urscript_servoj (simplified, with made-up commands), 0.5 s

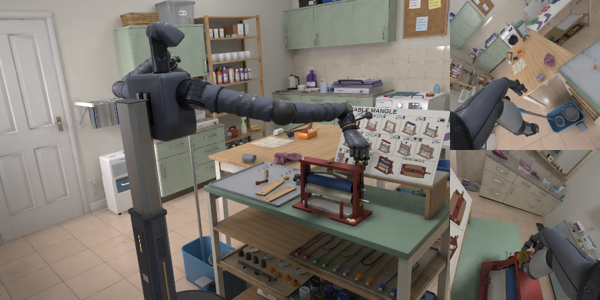R joints 59 64 -61 57 44 -97 112, 473 -681 231, 0 -1 -100, -53 -85 1, 11, tips 9 30 124, 18 65 125, 6 45 63, -10 43 56, -22 41 51. L joints 76 83 -38 128 86 -94 42, 410 345 512, 0 1 -100, -100 0 0, 75, tips 15 -2 125, 24 -92 125, 6 -92 126, -10 -40 66, -21 -40 59. Torso joints 904. Base. Camera -815 -1356 701, 63 73 -26, 74 -67 -8
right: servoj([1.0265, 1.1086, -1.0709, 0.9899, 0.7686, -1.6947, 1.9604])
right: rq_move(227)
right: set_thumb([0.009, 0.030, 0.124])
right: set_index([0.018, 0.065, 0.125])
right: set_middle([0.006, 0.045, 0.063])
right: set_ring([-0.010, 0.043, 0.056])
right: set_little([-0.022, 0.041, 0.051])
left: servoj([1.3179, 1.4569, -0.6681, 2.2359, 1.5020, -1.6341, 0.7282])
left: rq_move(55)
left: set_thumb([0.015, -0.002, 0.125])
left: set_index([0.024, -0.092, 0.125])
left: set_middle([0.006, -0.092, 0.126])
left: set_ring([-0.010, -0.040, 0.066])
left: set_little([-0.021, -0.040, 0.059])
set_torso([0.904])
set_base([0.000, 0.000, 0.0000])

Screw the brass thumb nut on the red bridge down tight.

right: servoj([1.0293, 1.1041, -1.0705, 0.9816, 0.7679, -1.6993, 1.9647])
right: rq_move(189)
right: set_thumb([0.014, 0.019, 0.124])
right: set_index([0.016, 0.074, 0.125])
right: set_middle([0.006, 0.043, 0.069])
right: set_ring([-0.010, 0.040, 0.060])
right: set_little([-0.021, 0.039, 0.055])
set_base([0.000, 0.000, 0.0005])
